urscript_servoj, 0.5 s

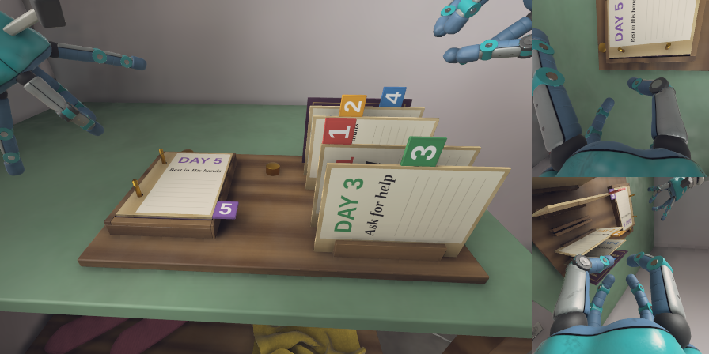R joints 60 51 -44 87 120 -68 -1, 507 -121 204, -6 82 -56, 80 38 46, 29, tips 0 -21 123, 21 0 123, 0 21 123, -21 0 123. L joints 58 90 -67 130 -107 46 -70, 425 301 112, 41 -30 -86, -64 -77 -3, 31, tips 0 23 123, 96 0 108, 0 -22 123, -96 0 108. Torso joints 402. Base. Head 12 34. Camera 164 18 233, 82 17 -55, 20 -98 0
servoj([1.0557, 0.8931, -0.7737, 1.5267, 2.0873, -1.1820, -0.0213]) # right
rq_move(196) # right
set_thumb([0.000, -0.021, 0.123]) # right
set_index([0.021, 0.000, 0.123]) # right
set_middle([0.000, 0.021, 0.123]) # right
set_ring([-0.021, 0.000, 0.123]) # right
servoj([1.0042, 1.5700, -1.1705, 2.2646, -1.8599, 0.7950, -1.2156]) # left
rq_move(191) # left
set_thumb([0.000, 0.023, 0.123]) # left
set_index([0.096, 0.000, 0.108]) # left
set_middle([0.000, -0.022, 0.123]) # left
set_ring([-0.096, 0.000, 0.108]) # left
set_torso([0.402])
set_base([0.000, 0.000, 0.0000])
set_head([0.2008, 0.5855])

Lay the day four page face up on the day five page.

servoj([1.0803, 0.8072, -0.8164, 1.2975, 2.0011, -1.3322, -0.3739]) # right
rq_move(195) # right
set_index([0.097, 0.000, 0.108]) # left
set_ring([-0.097, 0.000, 0.108]) # left
set_base([0.000, 0.000, 0.0003])
